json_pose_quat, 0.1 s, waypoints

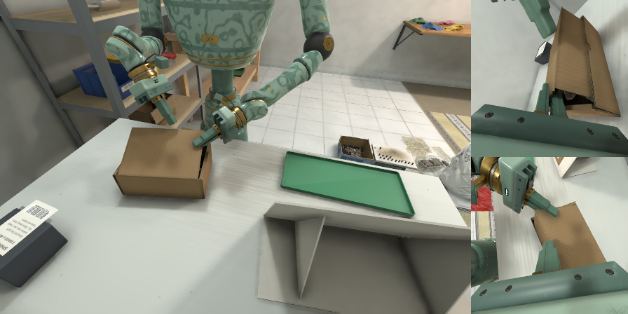R 428 -34 970, 18 50 -84, 98 -5 18, 0. L 460 53 923, 71 -64 -29, -40 -3 -92, 5. Base. Camera 903 255 1297, -73 -15 -66, -22 98 1
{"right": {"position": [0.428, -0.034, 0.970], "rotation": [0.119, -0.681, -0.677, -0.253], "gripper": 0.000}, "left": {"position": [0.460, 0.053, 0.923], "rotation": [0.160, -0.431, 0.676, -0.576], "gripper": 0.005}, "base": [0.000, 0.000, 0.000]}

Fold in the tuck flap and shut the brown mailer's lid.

{"right": {"position": [0.462, -0.047, 0.963], "rotation": [0.133, -0.688, -0.670, -0.243]}, "left": {"position": [0.459, 0.053, 0.921], "rotation": [0.154, -0.432, 0.680, -0.572], "gripper": 0.000}, "base": [-0.001, 0.000, 0.000]}
